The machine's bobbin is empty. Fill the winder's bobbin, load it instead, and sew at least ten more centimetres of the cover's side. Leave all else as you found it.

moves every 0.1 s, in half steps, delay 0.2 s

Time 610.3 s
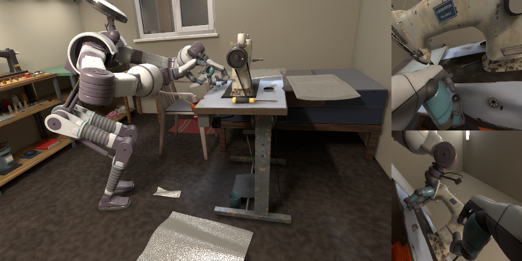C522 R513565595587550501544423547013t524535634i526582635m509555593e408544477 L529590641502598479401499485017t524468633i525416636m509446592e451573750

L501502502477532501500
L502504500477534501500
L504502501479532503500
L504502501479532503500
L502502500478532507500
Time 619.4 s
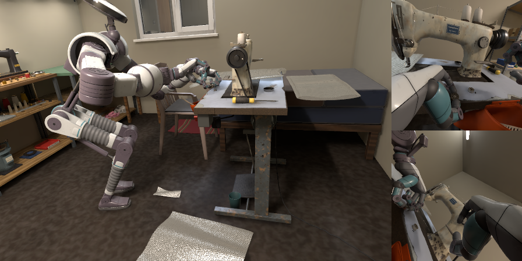C522 R513565595587550501544423547013t524535634i526582635m509555593e408544477 L518591636502571430403519517007t524460633i526422635m509444579e418615747

L489504504502500499500
L493504502
L498502501500500500500
hold
hold
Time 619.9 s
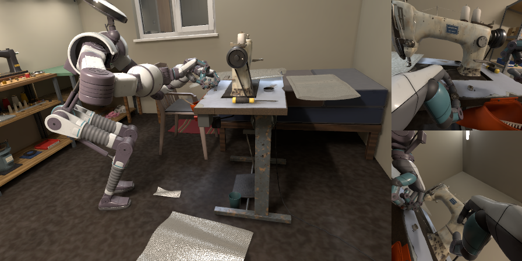C522 R513565595587550501544423547013t524535634i526582635m509555593e408544477 L516591637502572431403519517007t524460633i526422635m509444579e416616748

L500502500
hold
L500504500
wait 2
L496502499
L494504501
L491504502
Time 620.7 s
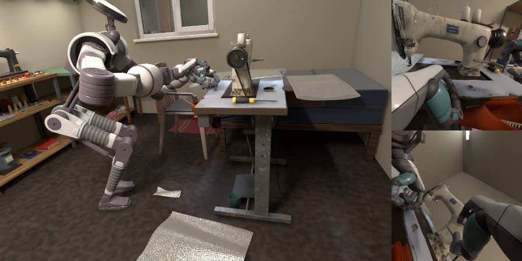C522 R513565595587550501544423547013t524535634i526582635m509555593e408544477 L515591637502572430403519517007t524460633i526422635m509444579e416616748

L491502502
hold
hold
hold
L498502500
